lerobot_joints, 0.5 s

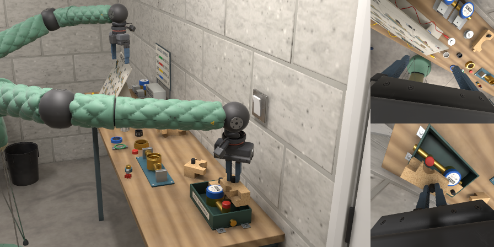R joints -23 99 13 54 110 -84 -65, 570 -1072 123, 10 7 -99, -52 85 1, 15. L joints 109 16 -87 93 -72 97 -101, 715 -130 310, 0 0 -100, 0 -100 0, 110. Torso joints 594. Camera -301 -1971 764, 57 75 -35, 80 -60 0
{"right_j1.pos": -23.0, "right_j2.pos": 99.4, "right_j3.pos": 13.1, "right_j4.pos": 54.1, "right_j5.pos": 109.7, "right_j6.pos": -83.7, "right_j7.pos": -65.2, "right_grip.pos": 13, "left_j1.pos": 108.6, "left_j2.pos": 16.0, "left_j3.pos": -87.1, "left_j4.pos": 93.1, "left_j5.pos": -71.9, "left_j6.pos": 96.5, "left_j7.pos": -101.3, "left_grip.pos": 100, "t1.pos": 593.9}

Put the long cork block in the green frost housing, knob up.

{"right_j1.pos": -23.6, "right_j2.pos": 98.9, "right_j3.pos": 13.1, "right_j4.pos": 54.5, "right_j5.pos": 109.5, "right_j6.pos": -82.8, "right_j7.pos": -65.1, "right_grip.pos": 0, "left_j1.pos": 108.6, "left_j2.pos": 16.0, "left_j3.pos": -87.1, "left_j4.pos": 93.1, "left_j5.pos": -71.9, "left_j6.pos": 96.5, "left_j7.pos": -101.3, "left_grip.pos": 100, "t1.pos": 593.9}
